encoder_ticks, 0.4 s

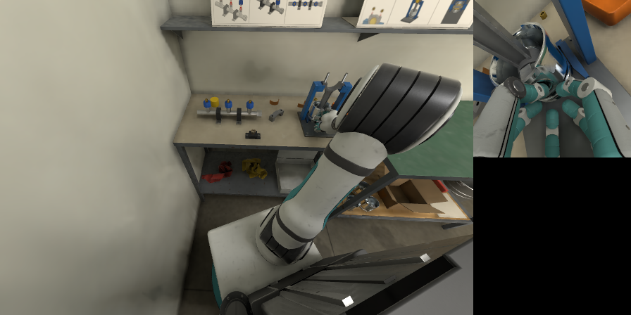R joints 61 12 120 90 31 65, 466 -458 46, 76 -30 -58, -54 22 -82, 27, tips 0 -20 146, 21 -7 147, 13 18 147, -13 18 147, -21 -7 147. Torso joints 412. Base. Camera 11 160 571, 57 -20 -80, -33 -94 0
2737,2189,3414,3077,2397,2785,27,0,-20,146,21,-7,147,13,18,147,-13,18,147,-21,-7,147,412,0,0,2048

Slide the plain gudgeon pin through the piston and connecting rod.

2769,2145,3462,3062,2421,2776,29,0,-23,147,21,-7,147,13,18,147,-13,18,147,-21,-7,147,412,0,0,2048
